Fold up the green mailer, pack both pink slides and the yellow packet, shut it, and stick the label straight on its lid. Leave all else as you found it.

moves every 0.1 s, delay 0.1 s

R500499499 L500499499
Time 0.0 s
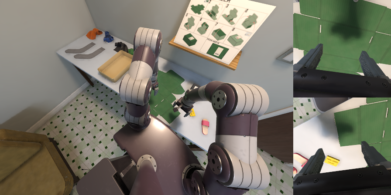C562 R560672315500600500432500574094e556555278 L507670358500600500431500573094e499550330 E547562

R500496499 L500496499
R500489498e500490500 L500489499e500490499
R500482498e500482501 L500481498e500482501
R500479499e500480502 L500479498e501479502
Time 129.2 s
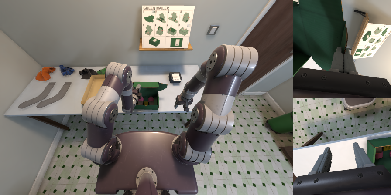C557 R560662334500600500400500500056e553541305 L484649375526518595500402518007e470571325 E500557

R500499500 L499509495518499500500
R503501502501504500500e500500502 L500509496519498500500e506547502
R508504505502508500500e506504506 L500509497519498500500e501544488
R513507509503512500500e505503506 L500508497518498500500e495541475
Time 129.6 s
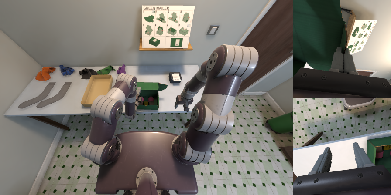C557 R560662334500600501400500502056e554541305 L484653374524491597500400491006e473591329 E500557

R516508514505516499500e510508510 L499507497517498499500e492538470
R517506520509515499500e506504508 L499506497513498499500e493531475
R516502526512511498500e505503505 L499504498509498500540e495523482
R512498527513506497500e503503503 L499502498505499500540e497513490
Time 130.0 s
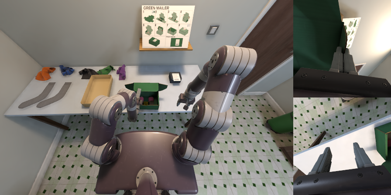C557 R567665341502600509403500523056e558544309 L484656373521467592500406467006e471607318 E500557

R509495525513502496500 L499501497501500500540
R507492525514500495500 L499500497499501500515
R506489528516500495500e499499500 L499497499496503501500e493491496
R507485531518500495500e499500499 L498494501493505501500
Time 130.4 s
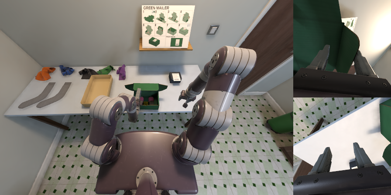C557 R572664352508596527404500528056e558545309 L484657372520464591500407463062e470610315 E500557

R508483532519499495500e500501498 L498491502490508502500
R508481531518499495500e500501498 L497490503487510502500
R507478529518500495500e500500499 L496490503485511501500
R506477527518499495500e500500500 L495490502485511501500
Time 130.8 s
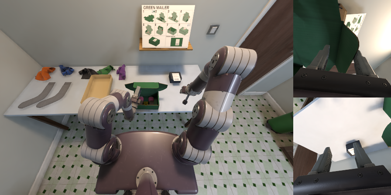C557 R576657367515585551404500528056e558544309 L483653374531478592499403477062e463598314 E500557

R501479524516496496500e501501501 L492491502486511500500
R495483520513491497500e502502502 L490492501485510499500
R487491513508486498500e503502502 L486494500485509498500
R481498506503483499500e504502502 L483496500485509496500
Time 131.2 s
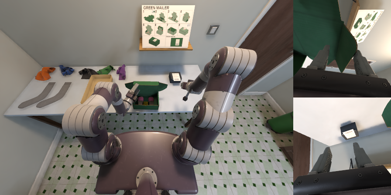C557 R576649378515570570402500521056e559545309 L480650375546499589497400500062e452583313 E500557

R478501503501482500500e504502503 L480498499484508495500
R478502502500482500500e504503504 L478499498484508494500
R478503502499481500500e504504504 L478499498484508494500
R478503502499481500500 L478499499485507494500
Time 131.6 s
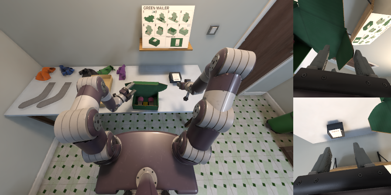C557 R568649380497567574400500495056e560546310 L472650374557515581491403524062e441575311 E500557

R479503502499481500500 L479500498485506494500
R479503502499481500500 L481500499484506495500
R479502502500482500500 L484500501483504495500
R479502502500482500500 L487501503482502496500
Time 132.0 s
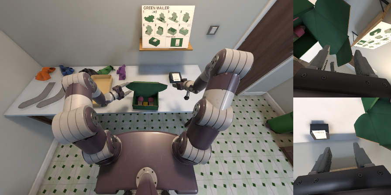C557 R558651382476569569406500467056e562548313 L463650374566528570487413548062e432570311 E500557

R479503502499481500500 L489501505482501497500
R480503502499481500500 L490501506482499497500
R482502503500482500500 L492502507483498497500
R485502503500482500500 L494502508483498498500
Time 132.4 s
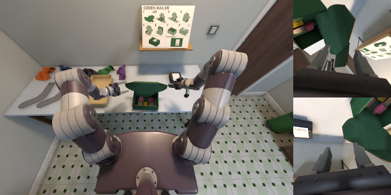C557 R549652383458569559418500442056e563552316 L458651376569542559483430569062e429566312 E500557

R489502504500481500500 L495501509482498498500
R494502505501481500500 L495501508482497498497
R498503505501482500500 L495502508482497499500
R499503504501482500500 L496502508482497499500
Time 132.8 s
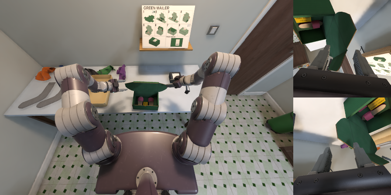C557 R544653386444569545438501422056e564557321 L455652380569554549478452585059e429564315 E500557

R500503505502482500500 L496502509482497498500
R501502505502483500500 L495502509482496498500
R501502503501487500500 L495502508483496498500
R501500502501491500504 L496501507484497499500
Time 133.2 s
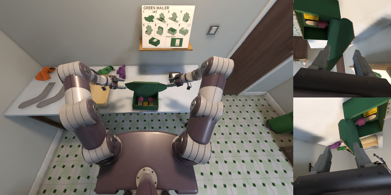C557 R544655388434569529461502408056e567564326 L453653385568564536473477593059e428565320 E500557

L496501506487498499500
R500499499500499500500 L497501503491498499500
hold
L500499499499500500500
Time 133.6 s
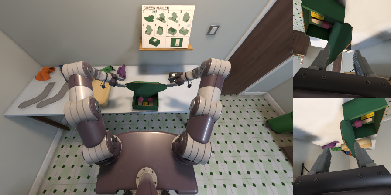C557 R544655389431569524469503405060e568567327 L452654388568569525469496595059e428569324 E500557

hold
hold
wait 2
L501499499
hold
